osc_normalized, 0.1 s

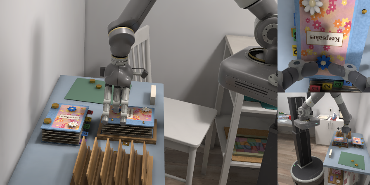R 451 322 86, 0 0 -100, -58 82 0, 16, tips 0 -22 158, 30 124 157, 0 18 160, -30 124 157. Base. Camera -428 1441 866, 51 -73 -45, -79 -60 7

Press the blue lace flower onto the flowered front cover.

[0.001, 0.002, -0.001, 0.000, 0.000, 0.000, 0.91, 0.000, 0.000, 0.000, 0.000, 0.000, 0.000, 0.000, -0.019, 0.000, 0.000, 0.000, 0.000, 0.000, 0.000, 0.000]
